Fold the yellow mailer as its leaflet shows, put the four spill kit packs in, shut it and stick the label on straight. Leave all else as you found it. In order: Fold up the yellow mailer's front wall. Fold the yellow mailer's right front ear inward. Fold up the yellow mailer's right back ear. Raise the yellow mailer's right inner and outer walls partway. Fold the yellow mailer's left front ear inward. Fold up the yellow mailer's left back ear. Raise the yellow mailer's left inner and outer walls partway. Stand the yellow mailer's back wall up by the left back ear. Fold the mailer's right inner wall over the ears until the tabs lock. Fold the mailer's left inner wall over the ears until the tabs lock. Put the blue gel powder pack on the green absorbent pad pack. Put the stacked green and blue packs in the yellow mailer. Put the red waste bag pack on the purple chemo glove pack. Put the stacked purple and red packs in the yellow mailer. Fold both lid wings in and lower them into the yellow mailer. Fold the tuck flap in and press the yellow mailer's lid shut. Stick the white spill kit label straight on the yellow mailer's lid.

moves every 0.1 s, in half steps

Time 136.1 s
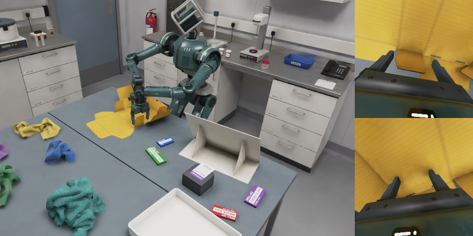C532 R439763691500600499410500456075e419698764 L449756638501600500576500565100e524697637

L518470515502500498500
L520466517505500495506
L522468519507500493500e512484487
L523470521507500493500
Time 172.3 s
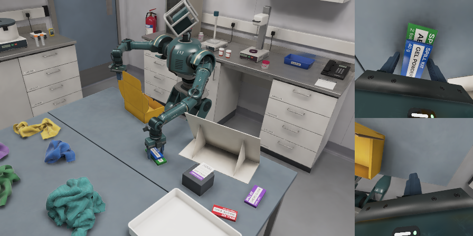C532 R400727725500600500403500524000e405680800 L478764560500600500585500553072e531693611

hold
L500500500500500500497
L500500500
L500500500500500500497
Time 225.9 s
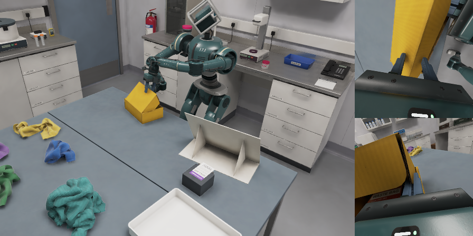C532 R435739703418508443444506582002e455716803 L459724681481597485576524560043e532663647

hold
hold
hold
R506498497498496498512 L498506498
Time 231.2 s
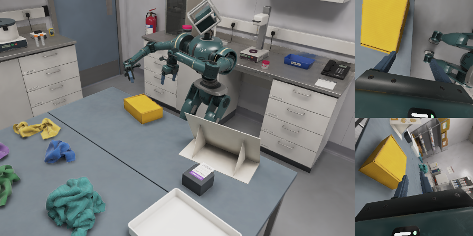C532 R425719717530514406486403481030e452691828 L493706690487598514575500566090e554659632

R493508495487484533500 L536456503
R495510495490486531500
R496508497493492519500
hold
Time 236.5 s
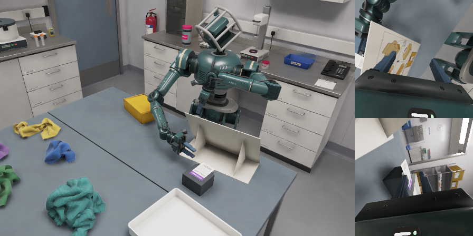C532 R532735532573509432507400494030e473715641 L540702592481598509538499593090e622656566

hold
hold
R498500502
hold
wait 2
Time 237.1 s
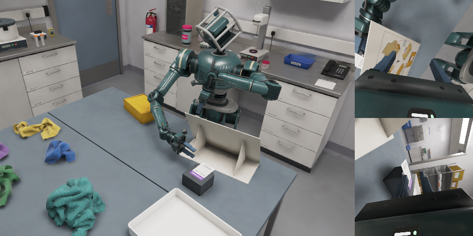C532 R531735533573509432507400494030e473715642 L540702592481598509538499593090e622656566

R514516498500500500496
R529532496
R535538495500498500496
R533536492
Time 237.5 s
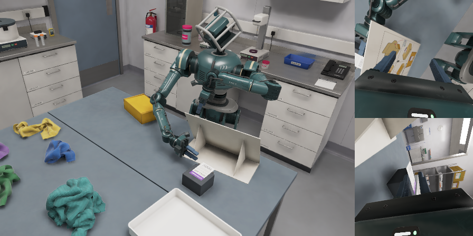C532 R536741532574509433507400494023e478718640 L540702592481598509538499593090e622656566

R534528486
R537518481500500500496
R534506476
R525500477
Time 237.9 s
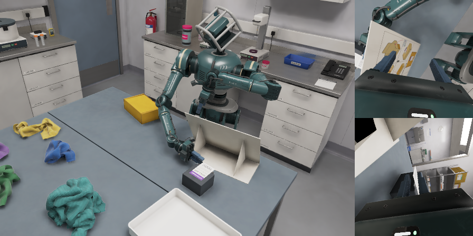C532 R544745528574509433506400494019e487719636 L540702592481598509538499593090e622656566

R512498485
hold
hold
R500500500500500500496
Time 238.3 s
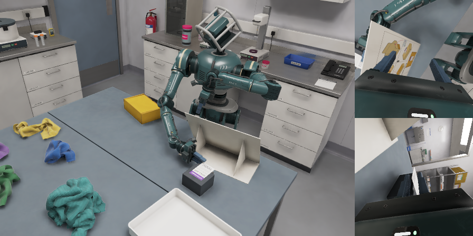C532 R546745526574509433506400494019e489718634 L540702592481598509538499593090e622656566

hold
R500500500500500500496
R500500500500500500496
hold
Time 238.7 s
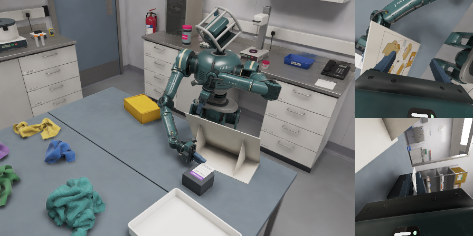C532 R546745526574509433507400494011e489718634 L540702592481598509538499593090e622656566

R500500500500500500497
hold
R500500500500500500497
hold
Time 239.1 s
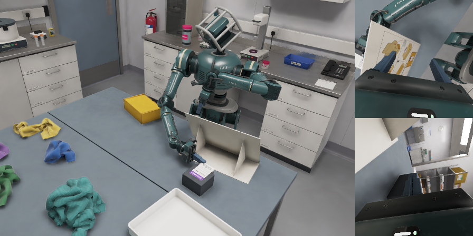C532 R546745526574509433507400494000e489718634 L540702592481598509538499593090e622656566

hold
hold
hold
hold
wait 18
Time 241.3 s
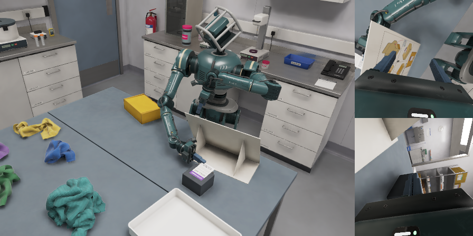C532 R546745526574509433507400494000e489718634 L540702592481598509538499593090e622656566

hold
hold
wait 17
R500498500502500498500
R500492500507500493500
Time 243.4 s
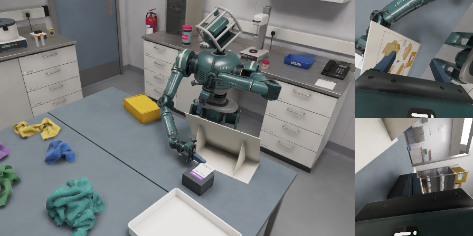C532 R546744526574509433505400493000e489718634 L540702592481598509538499593090e622656566

R500484500514500488500
R500480500516500484500
R500480500516500486500
R500486502509500491500
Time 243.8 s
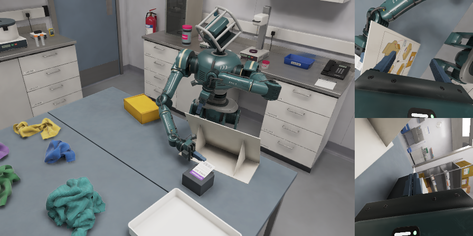C532 R545740526575509434495402482000e487716633 L540702592481598509538499593090e622656566

hold
R500502500
hold
R498494500
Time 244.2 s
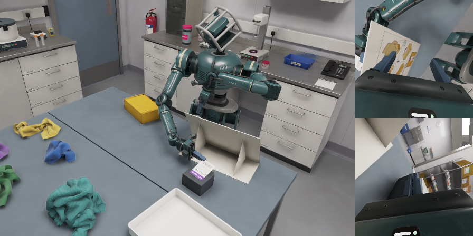C532 R545740526575508434494402481000e486716633 L540702592481598509538499593090e622656566

R484458498500498500500
R464424499502496498500
R443424520505494495500e425454514
R431448545505492493500
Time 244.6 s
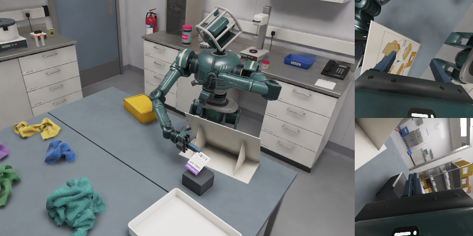C532 R538728528576508436493402479000e476709634 L540702592481598509538499593090e622656566

R423468562505490491500
R422480570505488491500
R422486572507488491500
R422486572507488491500
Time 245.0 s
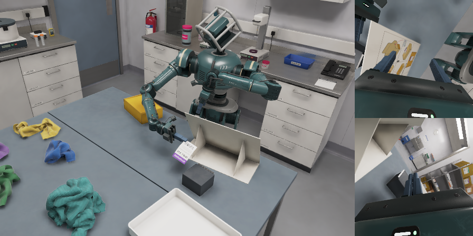C532 R521723542581506442489404474000e460706647 L540702592481598509538499593090e622656566

R423488574505488491500
R427490577505488491500
R438490584507486491500
R453490593507488491500
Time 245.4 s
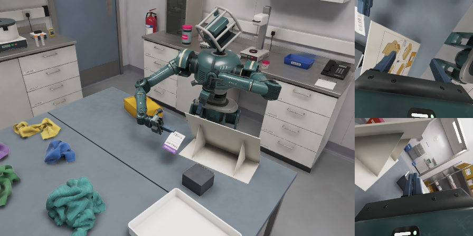C532 R504720562587503451485407467000e451703661 L540702592481598509538499593090e622656566

R470494599505488491500
R484496605505488493500
R491498608505490493500
R496500600505492495500e479478578
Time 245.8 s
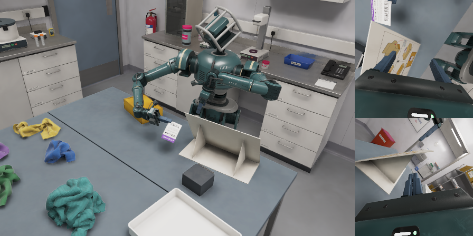C532 R500719585590500457482409462000e444700679 L540702592481598509538499593090e622656566

R500500563e488482547
R499500520500498498500e496492514
hold
hold
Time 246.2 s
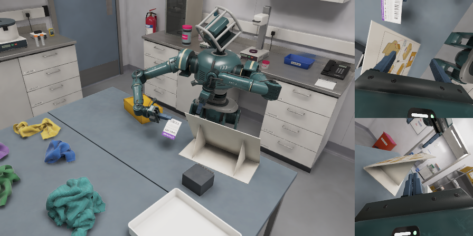C532 R500719590591500458482410461000e442698685 L540702592481598509538499593090e622656566

hold
hold
B499499498
B497495494
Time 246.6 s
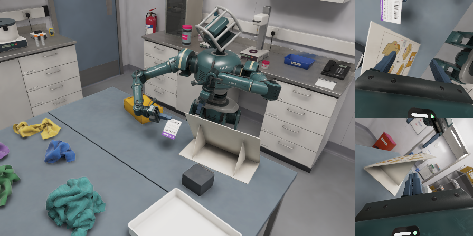C532 R499719590591500458482410461000e442698685 L539702592481598509538499592090e622656566

B494490487
B492485481
B489481474
B486477469
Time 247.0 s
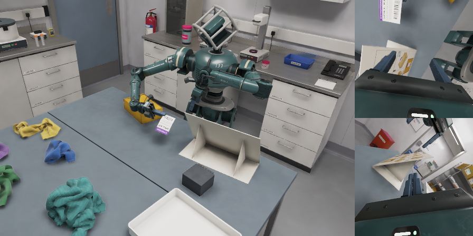C532 R489719602588500452479410462000e439698698 L529702601482598511544499590090e612656569

B484473464
B482470460
B481467456
B480466453
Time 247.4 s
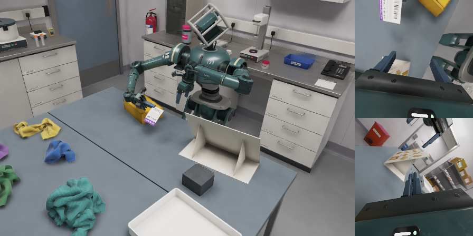C532 R471719626581500442475410465000e434698726 L511702620483598513555499583090e590656577

B478465452
B478464452
B478464452
B479466453
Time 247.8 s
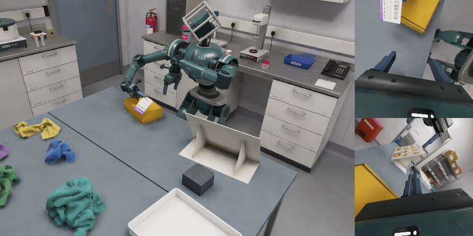C532 R455719657572500430470410470000e433698762 L493702646485598515567499574090e565656591

B481468456
B482470459
B484473463
B486476468
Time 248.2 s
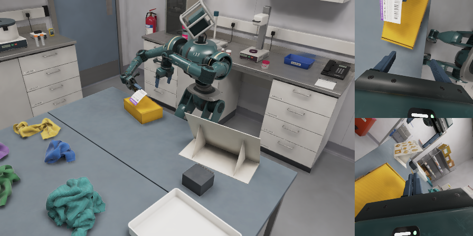C532 R445719684563500422466410474000e436698792 L482702668487598516575499566090e546656606

B489480474
B491484479
B494490486
B497495492
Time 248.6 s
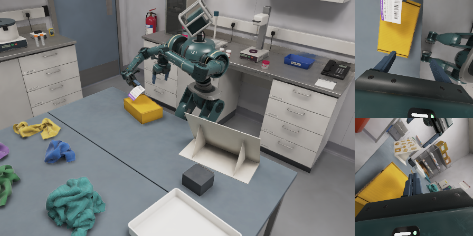C532 R442719696558500419465410475000e439698807 L478702678488598517579499562090e536656614

hold
hold
hold
hold
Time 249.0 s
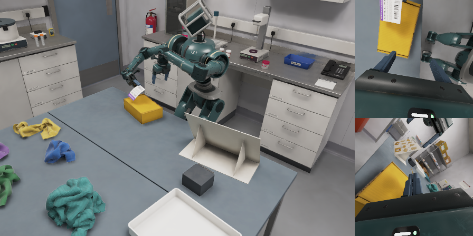C532 R442719697558500419465410475000e440698808 L478702679488598517579499561090e536656615

hold
R505502495 L458522498492500497500
R510504489 L418542497485502492500
R510508487500498500500 L401552499483502490500
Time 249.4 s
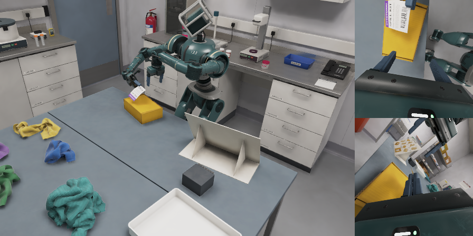C532 R443720695558500419465410475000e440699807 L466708678492599511580500561090e528657619

R510508487 L402552497483502492500
R512504485 L404550495483502494500
R512504487 L410546496483502494500
R512506487500498500500 L444530498e459502549
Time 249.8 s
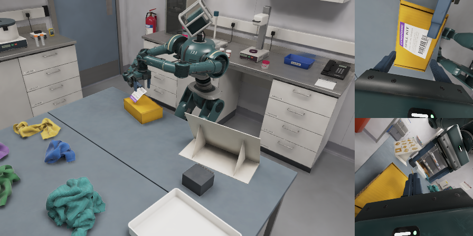C532 R446721692559500419465410475000e439700805 L447719678498600499581502559090e511661634

R510506487 Le488496516
R507502491
hold
L498500502
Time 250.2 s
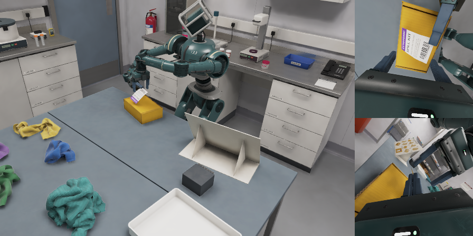C532 R447721691559500420466409475000e439701804 L446719678498600499580503559090e510661636

hold
hold
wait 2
R500500498
hold
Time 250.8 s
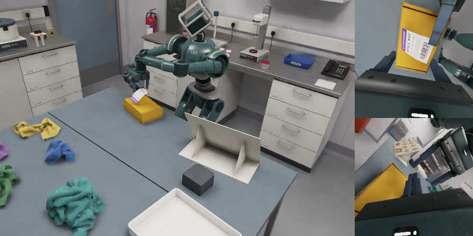C532 R447721691559500420466410475000e439701804 L446719678498600499580503559090e510661636

hold
hold
R504510503 L492506501498500500496
R508522503 L484510502
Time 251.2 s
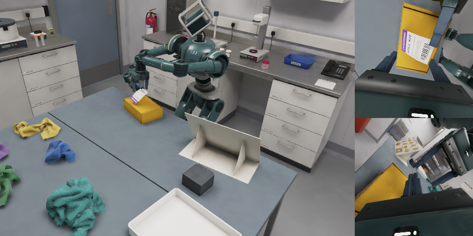C532 R447722691559500420466409475000e439701803 L445719678498600498580503559086e509661637

R506524503 L481512504500500500496
R502518502 L482510502
R501516504 L482510502500498500496
R505518507 L481512504
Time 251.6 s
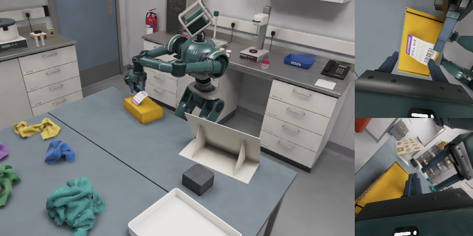C532 R448726691559500420466409475000e440703803 L441721678498600498580503560078e507663640

R507524511 L481512504500500500496
R506528513 L482514502
R509528511 L488530500500500500496
R511530510 L496548499
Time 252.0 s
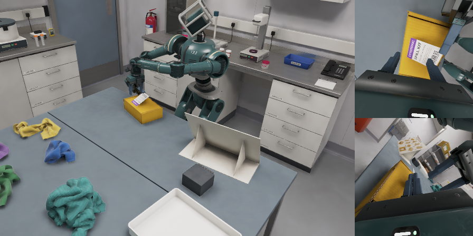C532 R450733694559500420466409475000e442705804 L437727679498600498580503560069e504665643

R509532507 L500558500500500500496
R507530505 L500554500
R504518503 L500532500500500502496
L500510500
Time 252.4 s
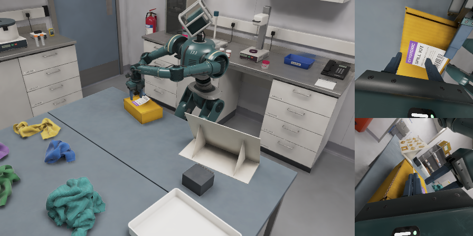C532 R451738695559500420465410475000e443708804 L437736679497600498580503560061e504671644

L500500498500500500496
hold
L500500500500500500496
hold
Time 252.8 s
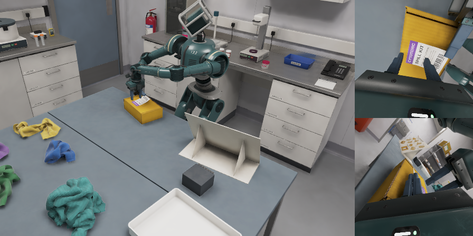C532 R451738695559500420466410475000e443708804 L437736679498600498580503560053e504671643

L500498500500500500496
hold
L500500500500500500496
L500500500
